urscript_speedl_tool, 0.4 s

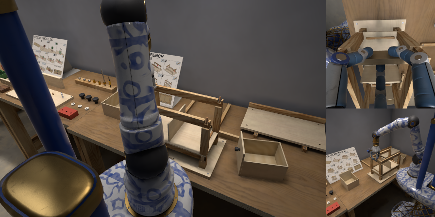R -96 449 782, -2 100 2, 87 0 49, 26, tips 0 -24 147, 22 12 147, -12 7 147. Base. Camera 697, -3 56 83, 100 5 0

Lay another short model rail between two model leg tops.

speedl(in_tool([0.000, 0.000, 0.005, 0.00, 0.00, 0.00]), a=5)
rq_move(210)
set_thumb([0.000, 0.000, 0.000])
set_index([0.004, -0.002, 0.001])
set_middle([-0.012, 0.006, 0.006])
set_base([0.000, 0.000, 0.000])
